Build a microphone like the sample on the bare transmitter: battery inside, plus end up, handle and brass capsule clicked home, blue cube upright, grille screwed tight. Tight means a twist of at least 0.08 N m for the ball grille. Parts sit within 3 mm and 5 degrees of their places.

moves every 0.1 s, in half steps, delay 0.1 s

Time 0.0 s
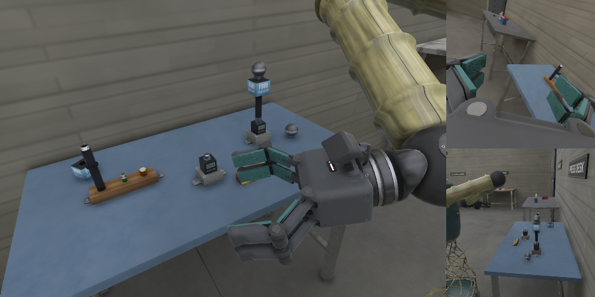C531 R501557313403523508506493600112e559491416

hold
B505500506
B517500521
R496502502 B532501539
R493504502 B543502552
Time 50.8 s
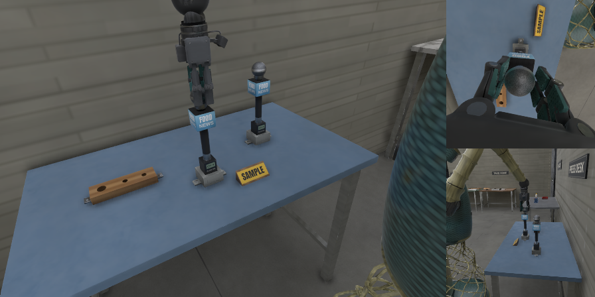C531 R482560418500600500526500403049e571422405

R500504500500500500511
hold
hold
hold
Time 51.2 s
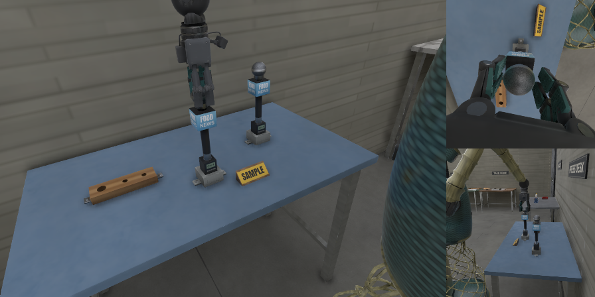C531 R482560418500600500526500403060e571422405

R498498499500492500500
R495500496500478500500
R495502496500450500500
R497502497500418500500
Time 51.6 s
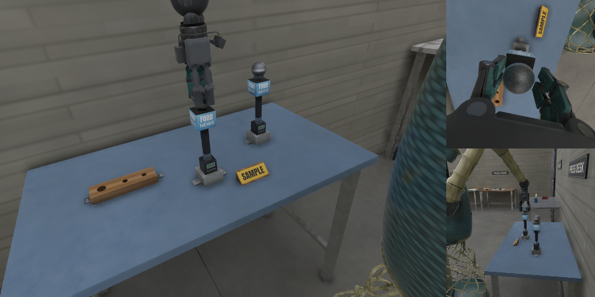C531 R481560417500600500533500406060e571423407

R500500500500396500500
R500500500498388499500
R501500498498388499500
R500500497500390500500
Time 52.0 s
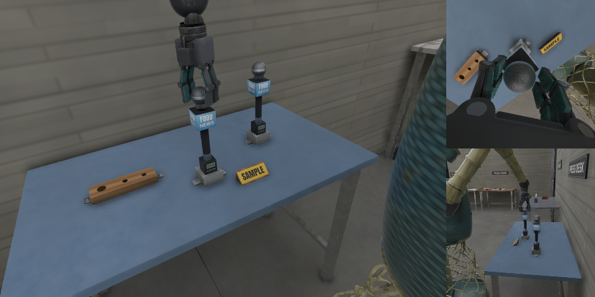C531 R481560417500600500587500450060e575429424

R500500497500390500500
R498500499500390500500
R498500499500390500500
R501500498500388500500
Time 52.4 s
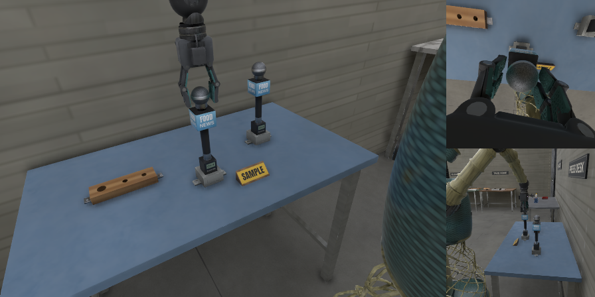C531 R481560417500600500592500540060e580439441

R501500498500388500500
R498500499500388500500
R498500499498414499500e507546545
R498500499498458499500
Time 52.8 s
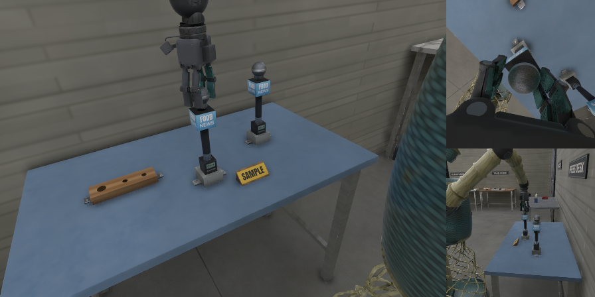C531 R481560417500600500534500594060e582449453

hold
hold
R501500498
R500502503
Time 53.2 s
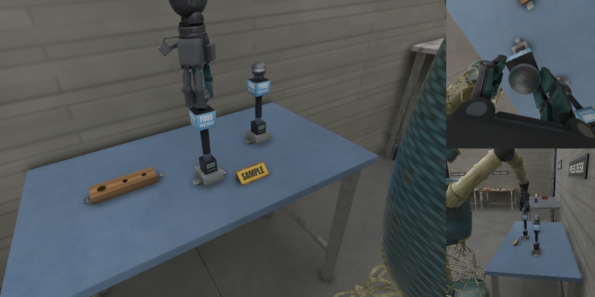C531 R481560417500600500524500597060e582453457

R499502507
R498502509
hold
hold
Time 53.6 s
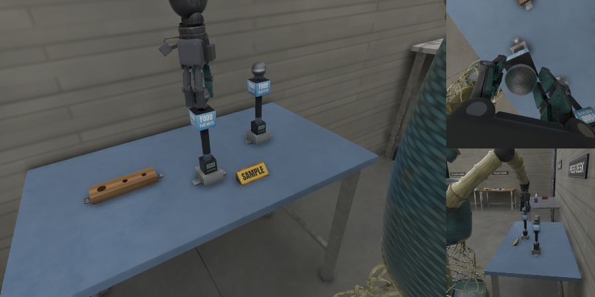C531 R481561419500600500524500597060e583453457

R501500498500500500475
hold
hold
R498500499
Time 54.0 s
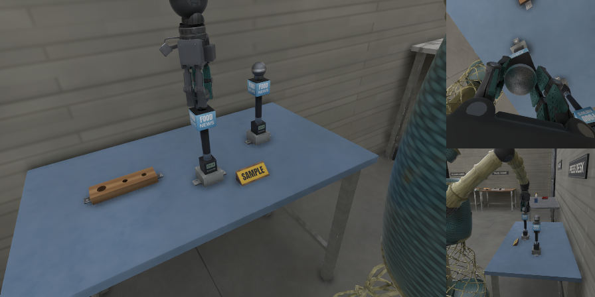C531 R481561419500600500525500597047e583453457

R498500499500506500500
R500502500500544500500
R500502500502584501500
R501504498502604501500e490454453
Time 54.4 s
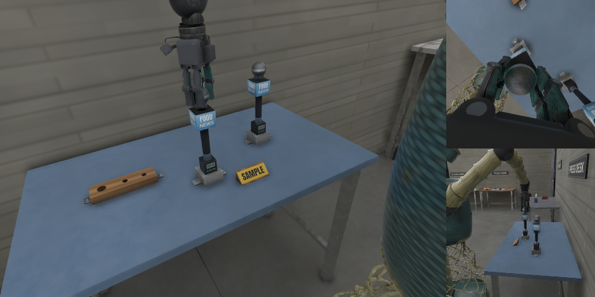C531 R481561419500600500545500589046e582451455

R500504500500608500500
R502504501500606500500
R502504501500606500500
R503504500501608498500
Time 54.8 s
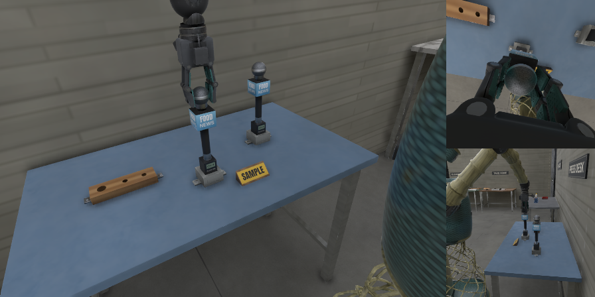C531 R481561419500600499595500531046e580441444

R503504500501608498500
R503504500501606498500
R503504500501606498500e476462420
R501504498501608498500
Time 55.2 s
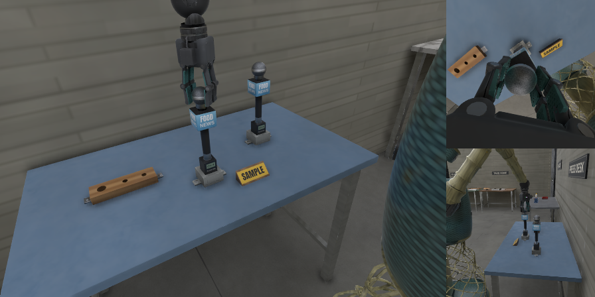C531 R481561418500600500588500453046e577431428

R501504498501608498500
R501504498500606500500
R501502496500606500500
R500502497501606498500
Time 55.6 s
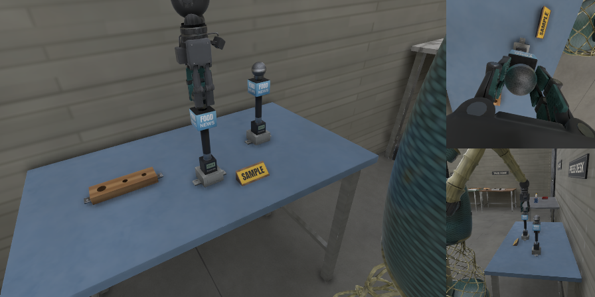C531 R482561418500600499528500404046e572424410

R500502497501608498500
R500502497500608500500
R501502498500606500500
R500502500500600500500
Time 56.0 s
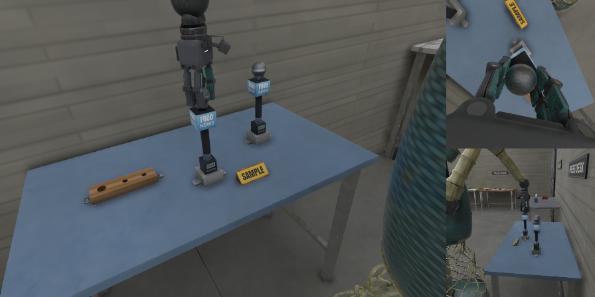C531 R481561417500600499450499413046e565421390

R498502499500594500500e480504446
R497502497500594500500e491502479
R498502499500592500500e498500499
R498502499502592501500e502500507
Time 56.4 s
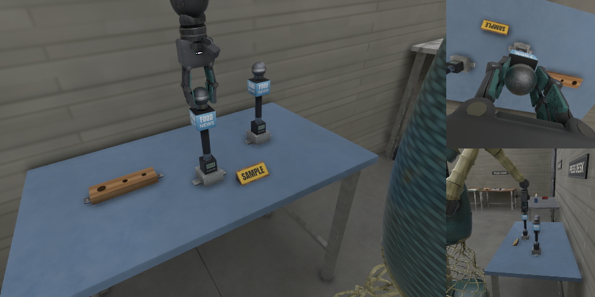C531 R481561417500600500405500468046e560422378

R498502499502592501500e502500504
R498502499500592500500e502500504
R498502499499592502500e500500503
R498502499500592503500e498500496
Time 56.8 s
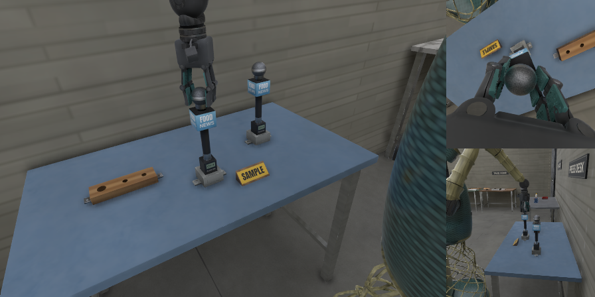C531 R481561417500600500406500535046e561422379

R498502499502592501500e499500502
R498502499502592501500e500500503
R499502502500592503500e503500505
R500502503500592503500e503500503
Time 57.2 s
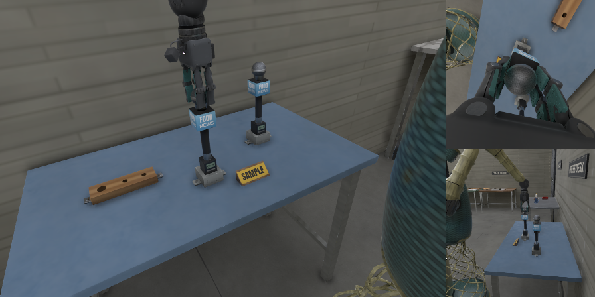C531 R481561417501600500443500582046e560422379

R499502502500592503500e498500496
R500502500502594501500e498500496
R500500500502580501500e498500490
R500500500502544501500
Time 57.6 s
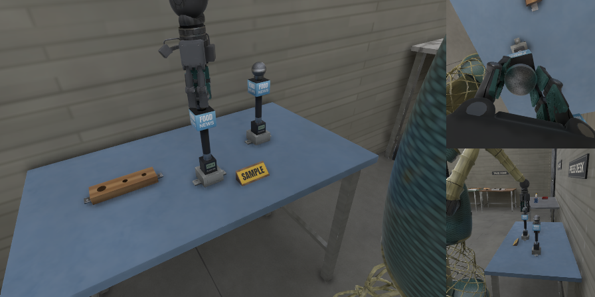C531 R481561417500600500517500599046e560422379

hold
hold
hold
R500500500500500500512
